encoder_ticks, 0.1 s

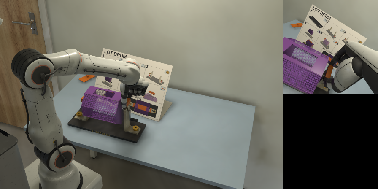R joints 13 -9 128 29 44 -62, 523 12 191, -5 17 -98, 97 23 -1, 28, tips 20 32 177, 21 99 178, 9 64 89, -14 61 80, -31 59 72. Torso joints 414. Base. Camera -487 -734 1116, 68 45 -58, 56 -83 1
2200,1944,3505,2379,2547,1338,28,20,32,177,21,99,178,9,64,89,-14,61,80,-31,59,72,414,0,0,2048

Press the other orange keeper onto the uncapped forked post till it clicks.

2200,1944,3512,2388,2538,1331,13,21,48,174,23,84,175,9,64,89,-14,61,79,-30,59,73,414,0,0,2048
